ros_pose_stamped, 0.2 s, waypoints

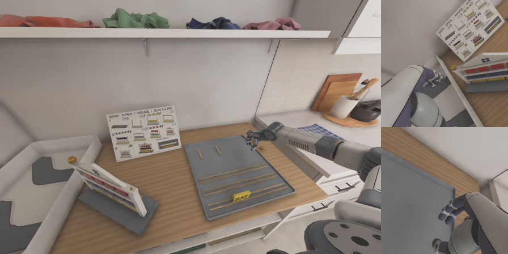R 532 -596 92, 0 0 -100, 93 -36 0, 33, tips 15 23 124, 24 71 125, 6 71 125, -10 40 66, -21 39 59. L 413 347 429, 0 0 -100, -97 26 0, 96, tips 15 12 123, 21 -106 124, 4 -106 125, -13 -107 122, -28 -104 102. Base. Head -22 35. Camera 131 -32 645, 76 -30 -57, -37 -93 0
right_pose: {position: {x: 0.5323, y: -0.5959, z: 0.0923}, orientation: {x: 0.826, y: 0.564, z: 0.001, w: 0.001}}
right_gripper: {position: 0.0335}
right_thumb: {thumb_x: 0.0151, thumb_y: 0.0225, thumb_z: 0.1241}
right_index: {index_x: 0.0237, index_y: 0.0709, index_z: 0.1254}
right_middle: {middle_x: 0.0060, middle_y: 0.0711, middle_z: 0.1250}
right_ring: {ring_x: -0.0098, ring_y: 0.0402, ring_z: 0.0659}
right_little: {little_x: -0.0213, little_y: 0.0393, little_z: 0.0594}
left_pose: {position: {x: 0.4133, y: 0.3474, z: 0.4287}, orientation: {x: -0.608, y: 0.794, z: 0.001, w: 0.001}}
left_gripper: {position: 0.0960}
left_thumb: {thumb_x: 0.0151, thumb_y: 0.0120, thumb_z: 0.1231}
left_index: {index_x: 0.0211, index_y: -0.1057, index_z: 0.1242}
left_middle: {middle_x: 0.0040, middle_y: -0.1062, middle_z: 0.1253}
left_ring: {ring_x: -0.0125, ring_y: -0.1069, ring_z: 0.1215}
left_little: {little_x: -0.0281, little_y: -0.1044, little_z: 0.1022}
base: {forward: 0.0000, left: 0.0000, turn_left: 0.000}
head: {pan: -0.377, tilt: 0.612}

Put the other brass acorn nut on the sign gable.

right_pose: {position: {x: 0.5434, y: -0.6883, z: 0.0762}, orientation: {x: 0.948, y: 0.317, z: 0.000, w: 0.001}}
right_gripper: {position: 0.0330}
right_thumb: {thumb_x: 0.0153, thumb_y: 0.0224, thumb_z: 0.1241}
right_index: {index_x: 0.0237, index_y: 0.0705, index_z: 0.1253}
right_middle: {middle_x: 0.0060, middle_y: 0.0697, middle_z: 0.1250}
right_ring: {ring_x: -0.0099, ring_y: 0.0402, ring_z: 0.0654}
right_little: {little_x: -0.0215, little_y: 0.0393, little_z: 0.0591}
left_pose: {position: {x: 0.4142, y: 0.3470, z: 0.4293}, orientation: {x: -0.608, y: 0.794, z: 0.000, w: 0.003}}
base: {forward: -0.0001, left: -0.0003, turn_left: 0.000}
head: {pan: -0.367, tilt: 0.618}
